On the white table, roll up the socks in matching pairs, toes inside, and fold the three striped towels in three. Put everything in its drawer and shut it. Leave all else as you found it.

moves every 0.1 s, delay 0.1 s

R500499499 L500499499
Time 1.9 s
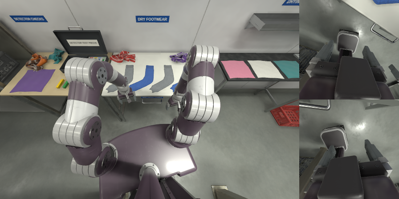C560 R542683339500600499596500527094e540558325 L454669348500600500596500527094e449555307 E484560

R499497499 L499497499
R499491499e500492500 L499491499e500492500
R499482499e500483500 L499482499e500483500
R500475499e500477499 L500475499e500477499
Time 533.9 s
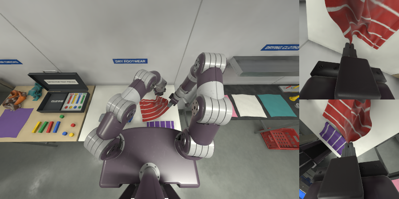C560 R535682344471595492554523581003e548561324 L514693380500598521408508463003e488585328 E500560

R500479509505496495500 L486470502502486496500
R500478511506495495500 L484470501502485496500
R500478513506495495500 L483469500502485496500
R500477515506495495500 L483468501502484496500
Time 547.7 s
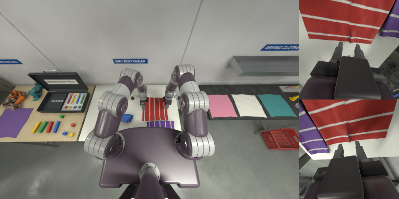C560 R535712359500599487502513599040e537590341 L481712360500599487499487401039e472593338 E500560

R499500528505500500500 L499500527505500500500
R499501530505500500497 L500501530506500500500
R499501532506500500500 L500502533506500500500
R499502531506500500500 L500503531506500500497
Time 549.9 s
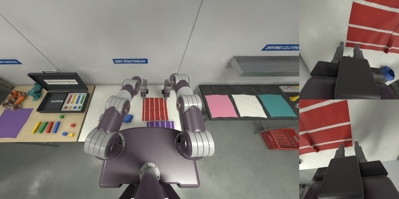C560 R536725385500600495502505600034e538614343 L481725388500600496498496400033e468620341 E500560

R500510499 L500508499
R500505500 L500505499
hold
hold
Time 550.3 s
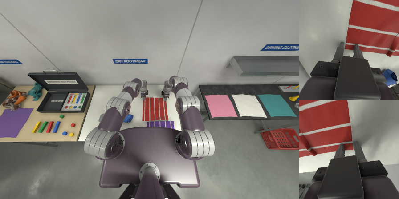C560 R536728386500600496502504600034e538617344 L481728389500600497498497400033e468623342 E500560

R500501498500500500495 L500501498499500500496
R499501497500500500490 L500501497499500500491
R499500497
R500501497499500500494 L499501496499500500495
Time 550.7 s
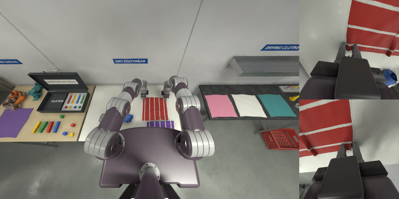C560 R536728385500600496502504600024e538616344 L481728389500600496498496400024e468623341 E500560

R500501496 L499501495
R500501495499500500494 L499501495499500500493
L500501495
R500501496499500500496 L500501496499500500496
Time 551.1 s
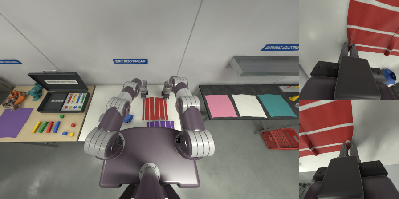C560 R536728384500600495502505600012e538616344 L481728388500600495499495400011e468623342 E500560

R500500495 L499501495
R500500496499500500495 L499501496499500500495
R499500496 L499501495
R499500496 L499501495499501501500
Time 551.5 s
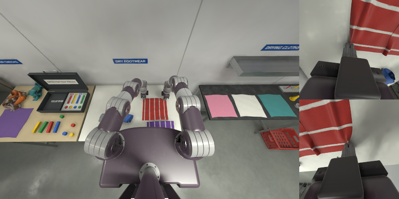C560 R536728383500600494502506600002e538616344 L481727386500600494499494400003e468622341 E500560

hold
R500500497 L500501497499500500500
hold
hold
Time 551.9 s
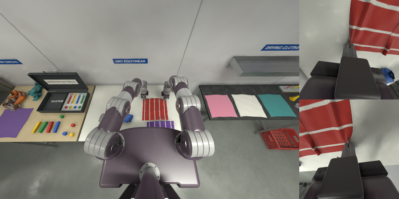C560 R536728383500600494502506600002e538615344 L481727386500600493498493400003e468622341 E500560

R499488496 L499489493501500500500
R498476494501500499500 L500478489502500501500
R498470493503500499500 L501472487503500501500
R498472490 L501473484
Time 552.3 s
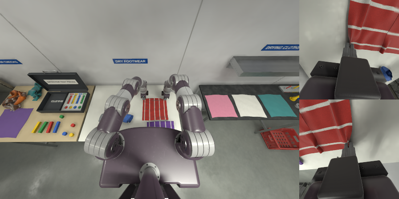C560 R535722381500600495502505600002e537605343 L481722383499600496499496400003e469610341 E500560

R499475487502500500500 L500475483502501500500
R499478485503500500500 L499478483503501499500
R500480482504500501500 L499480481503500499500
R500482479504500501500 L499482479503500499500
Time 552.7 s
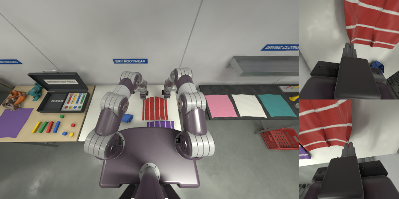C560 R535712376500600500502500600002e537592341 L481713377500600500498500400003e470596339 E500560

R500486477503500500500 L500485478503500499500
R499490476503500500500 L500489477503500499500
R499494476504500500500 L500493477504500498500
R500497476504500500500 L499497476504500498500
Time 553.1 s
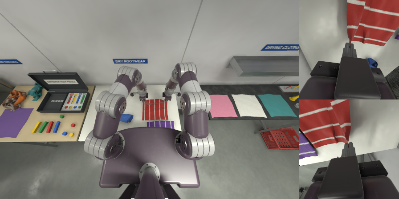C560 R535707367500600506502494600002e536584338 L481707368502600505498505400003e471587335 E500560

R500498475504500500500 L499498475504500498500
R499498475505500501500 L499498475504500498500
R499499475505500500500 L500499475504500498500
R499500476504500500500 L500500476504500498500
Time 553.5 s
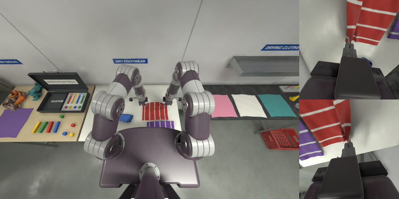C560 R535707357499599512502488599002e536581335 L480707358504599512499512401003e471583331 E500560

R500502478504500500500 L500502478504500498500
R500504480505500501500 L500504480504500498500
R500508480505500501500e501504498 L500508480504500498500e506506502
R500511481505500501500e499513498 L499511481504500497500
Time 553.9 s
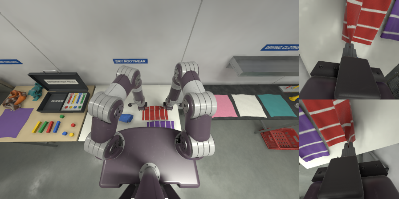C560 R535708348498598519502481598002e536583334 L480708349507598518499518402003e473584329 E500560

R500513483505500500500 L499513482505500497500
R500514482505500500500 L499514482505501497500
R499513483506500501500 L500513482505501498500
R499514483506500501500 L500514483505500497500
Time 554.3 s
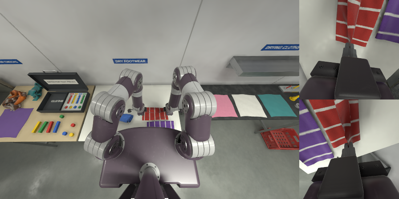C560 R535714340497596527502473596002e535590334 L480714341511596525499525403003e475590329 E500560

R500515485506500501500 L499516484505500497500
R500516486505500501500 L499515486505500497500
R500510490504500500500 L500510491503500498500
L500503496
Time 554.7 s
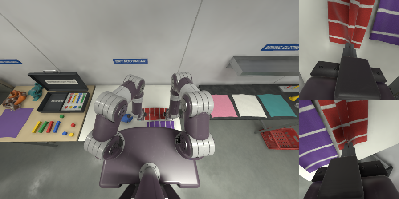C560 R534720335496594533503467594002e534600334 L480720336514594530500531405003e477598328 E500560

hold
hold
hold
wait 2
R500500500 L500500500
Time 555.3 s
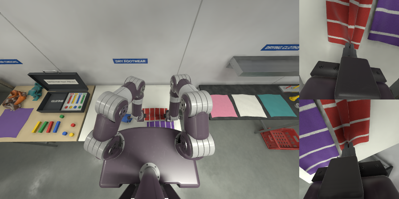C560 R534720335497594534503466594002e534600334 L480721336515594530500531405003e477598328 E500560

hold
hold
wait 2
R499502496502500501500 L500501496502500499500
R499504493504500501520 L500503493504500498520
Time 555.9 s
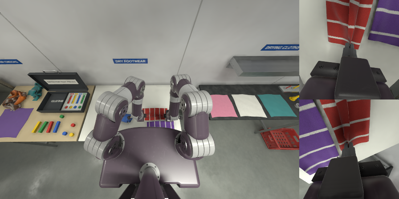C560 R535721335497594534503466594002e534601334 L480721336515594531500531405003e477599328 E500560

R500502492 L499503492
R500500493502500500538 L499501493502500499525
R500499494 L499499494501500499500
R500497495 L500497495
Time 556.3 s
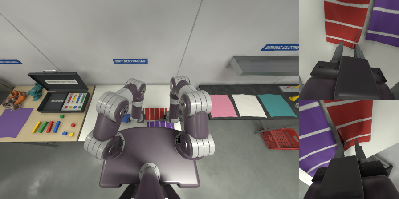C560 R534722333496592538503462593045e534603333 L480722333517592534501535406045e478602327 E500560

R500490497497500500500 L500490497497500501500
R499480498493500499500 L500480498494500503500
R499467499491500499500 L500467500492500504500
R499460499491500499500 L500460499492500504500
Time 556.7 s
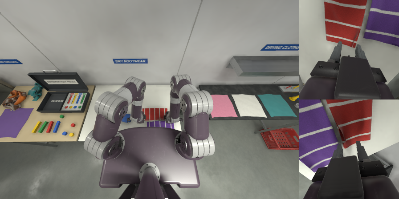C560 R534716331497595532503468595045e534592332 L480716332514595529500529404045e477591326 E500560

R500472498 L499472499495500503500
R500489498 L500489499
hold
hold
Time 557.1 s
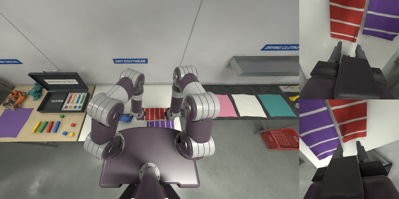C560 R534707331497596526503474596045e534583331 L480707332511597524500524403045e477583325 E500560

hold
hold
L499499498 B497501500
B489502500
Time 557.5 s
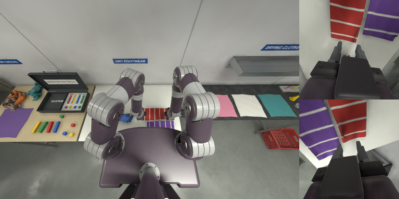C560 R534707331497597526503474597045e534583330 L480707332511597523500524403045e477583324 E500560

B477505499
B465508499
B454511499
B445513499
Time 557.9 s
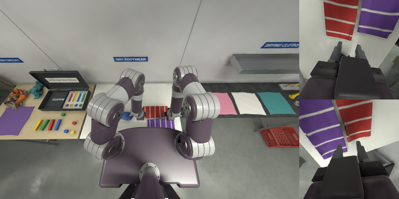C560 R534707330497597526503474597045e533583326 L480707330511597523500523403045e476582319 E500560

B440514498
B437514498
B436514498
B438514499
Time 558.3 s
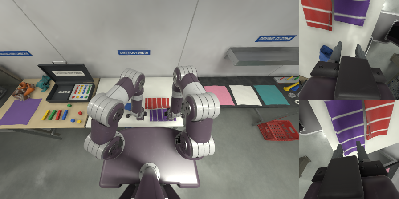C560 R535707331497596526502474596045e534584328 L480707332511597523500524403045e476583321 E500560

B443513499
B450512499
B459510498
R500500502 B470507499
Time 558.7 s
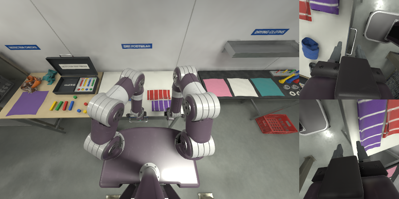C559 R535707332497596526503474596045e534584331 L480707333511596524500524403045e477583324 E500560

B482504500
R501501503499500500500
R501501503
hold
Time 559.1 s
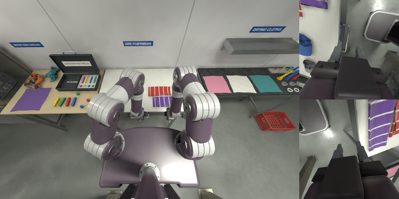C559 R535707332497597526503474597045e534583332 L480707333511596524500524403045e477583326 E500560

hold
hold
hold
E505499
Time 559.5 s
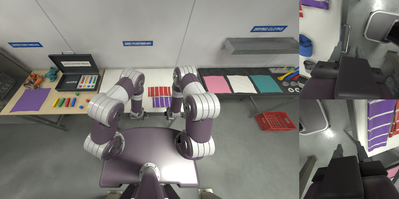C560 R534707331497597526502474597045e534583331 L480707332511597523500524403045e477583324 E500560

E525495
E556489
E591482
E618476
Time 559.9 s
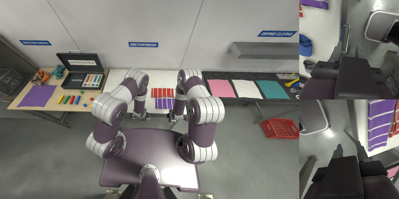C558 R546707325501597526515474596045e546584324 L492707333514597522487524404045e488583325 E507559

E632473
E629474
E610478
E578485
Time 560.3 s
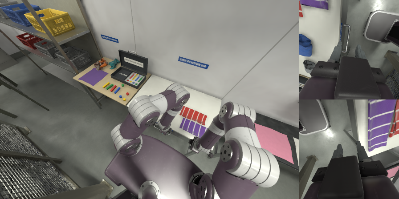C552 R584709284514597522562474574045e584585284 L542709319523597511440524424045e535584315 E538552

hold
hold
hold
hold
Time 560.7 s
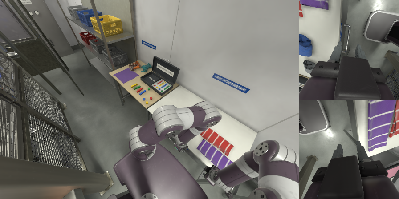C550 R593709264518597519576474560045e592586264 L558709307525597506425524438045e550585304 E550550

hold
hold
hold
R503493502498500501500 L499493511499494502500
R507487503497500503497 L499487523498488504497
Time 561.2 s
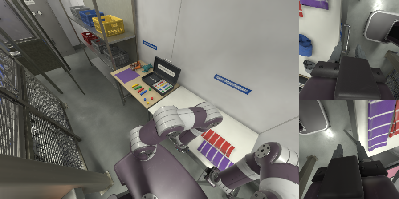C550 R593708264517597518576475560045e592585264 L558709308524597507427523436045e550584305 E550550

R508485504496500504500 L498484528497485504500
R508486504496500503500 L498485527497485504500
R508486504496499503500 L499485526497485505500
R508486503496499504500 L499486525497485505500
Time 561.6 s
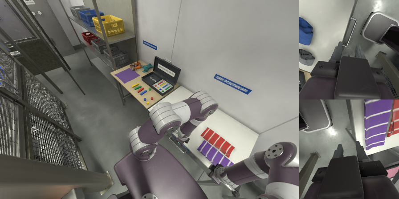C550 R597703266512598512577483562042e592576261 L558702319517598506441515420042e545577314 E550550

R508486502496500504500 L499487524498484505500
R507487502496500503497 L500488523498484505500
R506488502496500503497 L500489521497484504500
R506489502497500503500 L499490520497484503500
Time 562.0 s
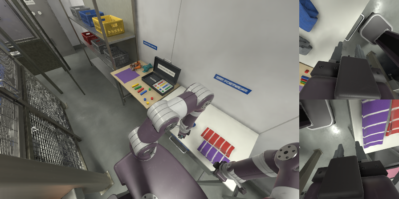C550 R600697267507600507577490563039e592571259 L558698329509600505460508408042e542572319 E550550

R507489502498500503500 L499491521498484503500
R507489501497500502500 L498491521498484503500
R507490501497500502500 L498492520498483503500
R506490501497500503500 L499492519498483503500
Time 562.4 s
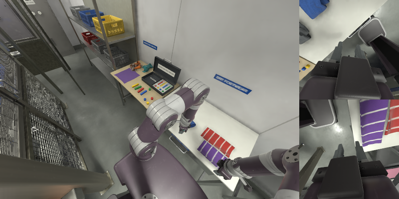C550 R604693268503600503577496563039e591567257 L558694338504600502483503401042e539570324 E550550

R506490500498500503500 L499492518498484503500
R505490500498500503500 L499493517498484503500
R505491500497500502500 L499494515498484503500
R505492499497500502500 L500495514498484503500
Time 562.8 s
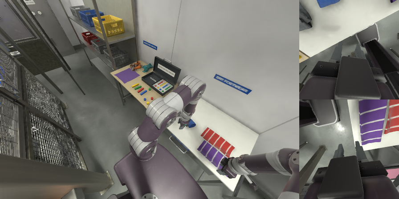C550 R606689268499600499577501563039e592565256 L558691345499600499507499400042e537570328 E550550

R503495499 L500497508499490502500
hold
hold
R499499499 L499499499
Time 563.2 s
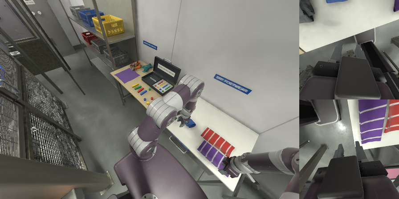C550 R607688268498600498577503563039e592564255 L558691347497600498516498401042e537571329 E550550

hold
B500502500
B500506500
B500511500
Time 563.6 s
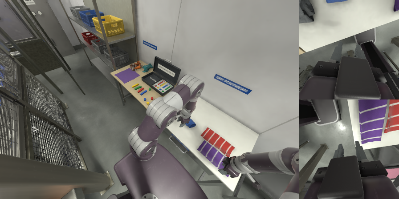C550 R607688268498600498577503563039e591564256 L558691348497600498516499401042e536571330 E550550

B500516500
B500520500
B500525500
B500529500
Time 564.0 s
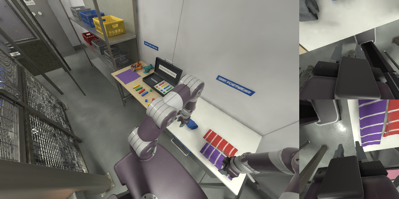C550 R607688268498600498577503563039e592564256 L558691348497600498516499401042e536571330 E550550

B500533500
B500537500
B500542500
B500546499
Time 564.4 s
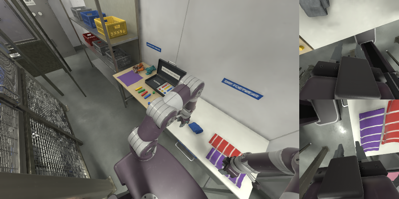C550 R607688268498600498577503563039e591564256 L558691348497600498516499401042e536571330 E550550

B500549499
B500552500
B500556500
B500559500
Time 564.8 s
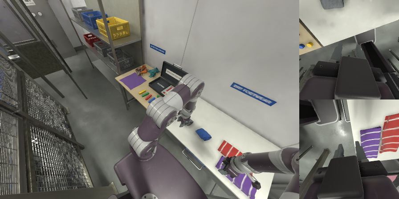C550 R607688268498600498577503563039e592564256 L558691348497600498516499401042e536571330 E550550

B500562500
B500565500
B500568500
B500570500
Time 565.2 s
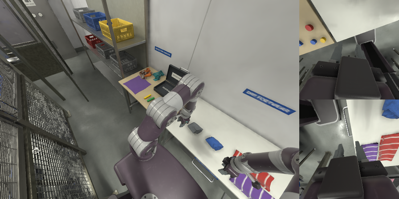C550 R607688268498600498577503563039e592564255 L558691347497600498516498401042e537571330 E550550

B500571499
B500573499
B500574500
B500576500
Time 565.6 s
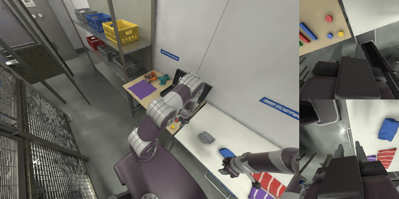C550 R607688268498600498577503563039e592564255 L558691347497600498516498401042e537571330 E550550

B500577500
B500577500
B500577500
B500578499
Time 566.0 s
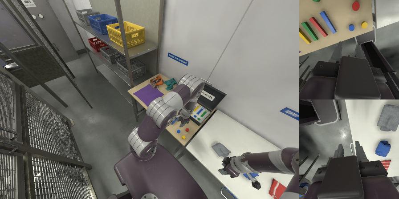C550 R607688268498600498577503563039e592564255 L558691347498600498516498401042e537571329 E550550

B500578499
B500577500
B500576500
B500575500
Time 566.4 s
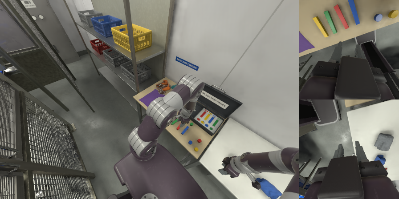C550 R607688268498600498577503563039e592564255 L558691347498600498516498401042e537571329 E550550

B500574500
B500572500
B500570499
B500568499
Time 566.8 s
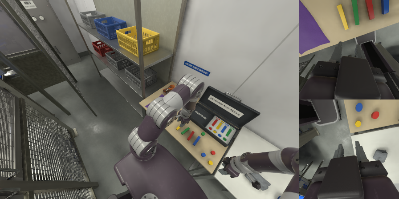C550 R607688268498600498577503563039e592564255 L558691347498600498516498401042e537571329 E550550

B500566500
B500564500
B500561500
B500558500
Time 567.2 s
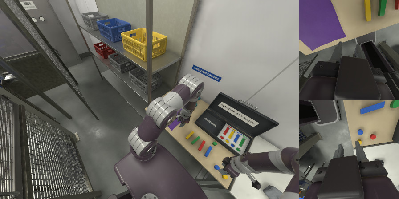C550 R607688268498600498577503563039e592564255 L558691347498600498516498401042e537571329 E550550

B500554500
B500551499
B500547500
B500543500
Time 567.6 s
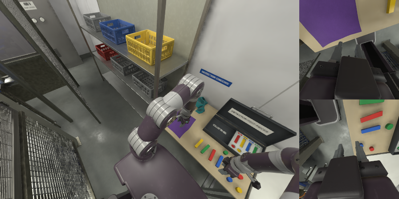C550 R607688268498600498577503563039e592564255 L558691347498600498516498401042e537571329 E550550

B500539500
B500535500
B500531500
B500527500
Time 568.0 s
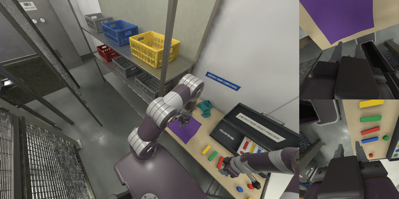C550 R607688268498600498577503563039e592564255 L558691347498600498516498401042e537571329 E550550

B500523500
B500518500
B500513499
B500508500
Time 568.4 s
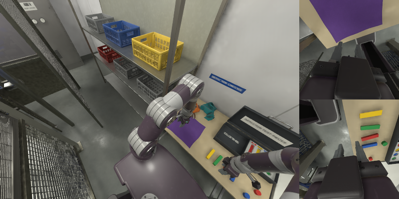C550 R607688268498600498577503563039e593564254 L559691347498600498516498401042e537571329 E550550

B501504500
B506501500
B516500500
B529500500
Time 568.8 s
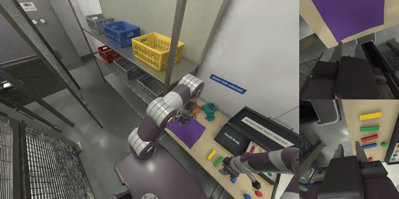C549 R608688269498600498577503563039e594564257 L559690348498600498516499401042e539571331 E550550

B541500500
B549500500
B553500500
B552500500
